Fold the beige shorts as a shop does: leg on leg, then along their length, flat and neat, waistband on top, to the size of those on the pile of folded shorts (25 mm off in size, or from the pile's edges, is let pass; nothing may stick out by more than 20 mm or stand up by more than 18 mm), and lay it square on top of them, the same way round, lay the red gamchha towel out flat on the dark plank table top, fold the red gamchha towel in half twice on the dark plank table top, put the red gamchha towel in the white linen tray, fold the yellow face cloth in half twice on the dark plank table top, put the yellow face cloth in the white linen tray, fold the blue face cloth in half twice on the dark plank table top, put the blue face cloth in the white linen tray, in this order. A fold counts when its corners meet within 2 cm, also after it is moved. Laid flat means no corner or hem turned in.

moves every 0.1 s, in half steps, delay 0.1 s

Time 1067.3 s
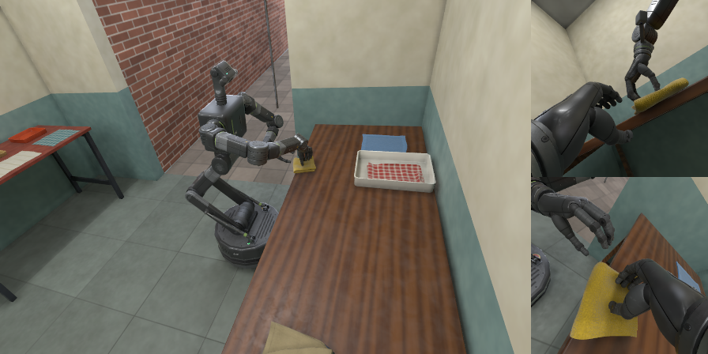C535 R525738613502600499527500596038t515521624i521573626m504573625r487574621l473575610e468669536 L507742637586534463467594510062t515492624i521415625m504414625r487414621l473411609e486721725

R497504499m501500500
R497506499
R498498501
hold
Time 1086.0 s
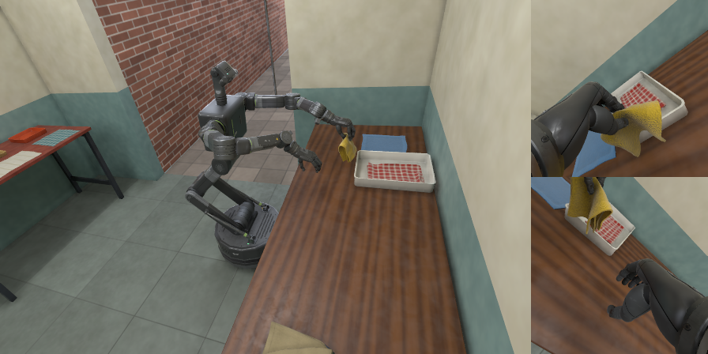C535 R529710553510600502598491483053t515513624i521581626m504581625r487581621l472583609e436644514 L585694590533593481415538537006t515467626i522446627m504445626r488449621l473451610e519669682

hold
hold
hold
hold
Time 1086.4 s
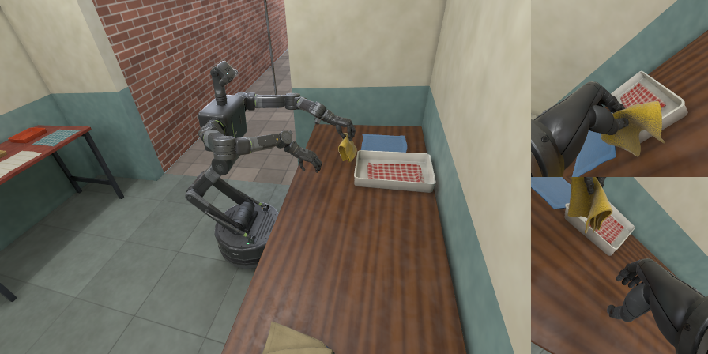C535 R529710553510600502598491483053t515513624i521581626m504581625r487581621l472583609e436644514 L585694590533593481415538537006t515467626i522446627m504445626r488449621l473451610e519669682

hold
hold
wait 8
B503500500
B510500500
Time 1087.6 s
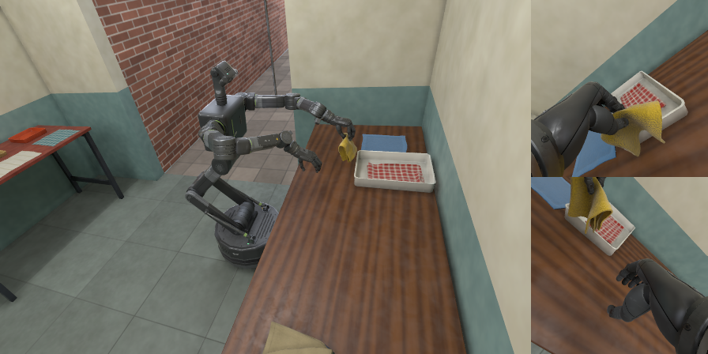C535 R529710553510600502598491483053t515513624i521581626m504581625r487581621l472583609e436644514 L585694590533593481415538537006t515467626i522446627m504445626r488449621l473451610e519669682

B519500500
B528500500
B537500500
B544500500
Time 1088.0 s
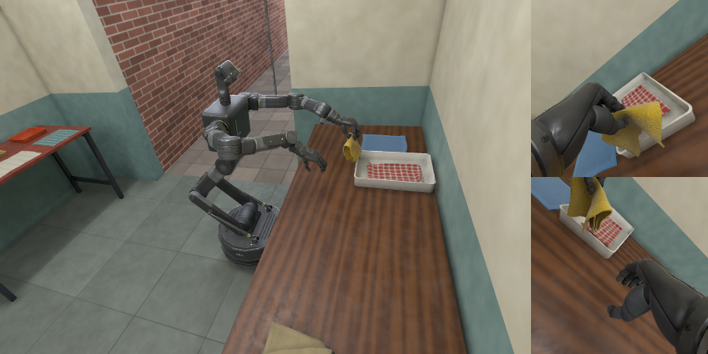C535 R537710551510599502598491483053t515513624i521581626m504581625r487581621l472583609e443644512 L593694588533592481415538537006t515467626i522446627m504445626r488449621l473451610e525669679

B549500500
B554500500
B556500500
B558500500
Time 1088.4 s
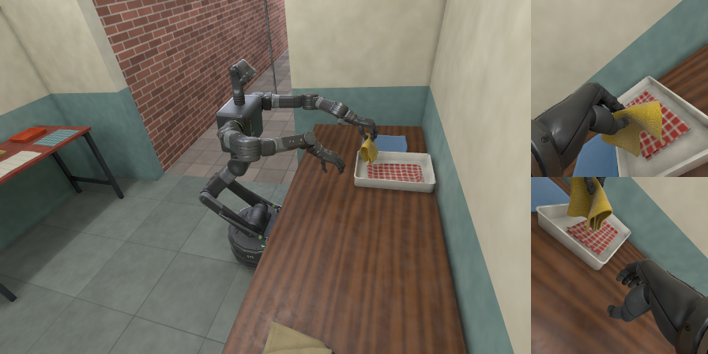C535 R559710544509600502598491483053t515513624i521581626m504581625r487581621l472583609e463644506 L615694581533593481415538537006t515467626i522446627m504445626r488449621l473451610e545669673

B559500500
B557500500
B556500500
B551500499
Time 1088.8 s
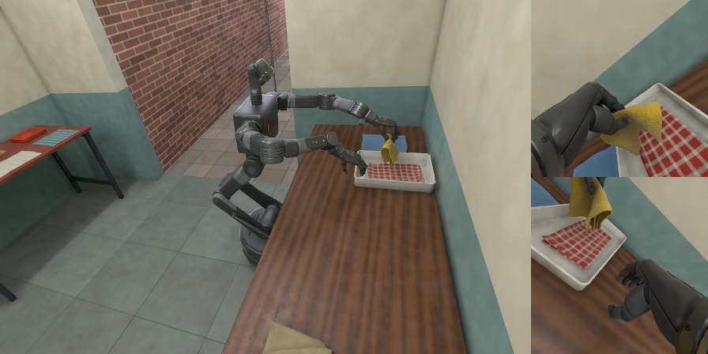C535 R583710536509600502598491483053t515513624i521581626m504581625r487581621l472583609e486644498 L639694573533593481415537537006t515467626i522446627m504445626r488449621l473451610e569669665

B545500499
B538500500
B530500501
B522500500
